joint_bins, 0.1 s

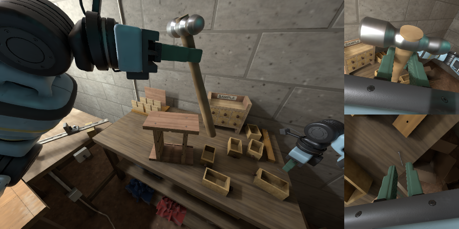R joints 55 74 -27 97 76 -94 169, 441 -523 867, -1 0 -100, 42 -91 0, 16. L joints 106 21 -40 117 78 -56 -161, 435 -57 1303, 26 -96 -13, -97 -26 0, 24. Torso joints 408. Base. Head -4 35. Camera 201 -7 1332, 82 -6 -57, -7 -100 0

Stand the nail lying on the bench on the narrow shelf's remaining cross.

126 127 127 127 127 130 128 37 128 128 128 128 128 128 128 1 128 128 128 128 128 128
